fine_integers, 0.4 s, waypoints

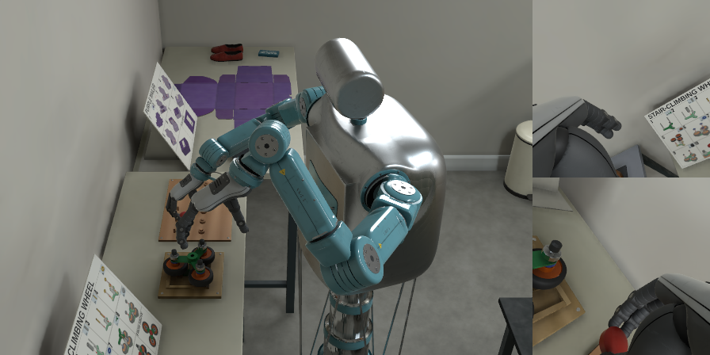R 413 -357 109, -1 0 -100, 100 2 -1, 26, tips 15 25 124, 24 66 125, 6 66 125. L 464 328 593, 0 0 -100, -100 0 0, 96, tips 15 12 123, 21 -106 124, 4 -106 125. Base. Camera 668 1327 1437, -24 -78 -58, -96 29 0
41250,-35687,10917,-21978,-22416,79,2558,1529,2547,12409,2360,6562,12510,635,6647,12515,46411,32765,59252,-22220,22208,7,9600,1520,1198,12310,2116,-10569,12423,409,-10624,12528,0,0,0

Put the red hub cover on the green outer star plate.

41840,-25409,12136,-19704,-24444,50,1083,1625,4011,12032,2259,5885,12331,614,5857,12233,46406,32775,59247,-22223,22213,-4,9600,1520,1198,12310,2116,-10569,12423,409,-10624,12528,3,-4,0
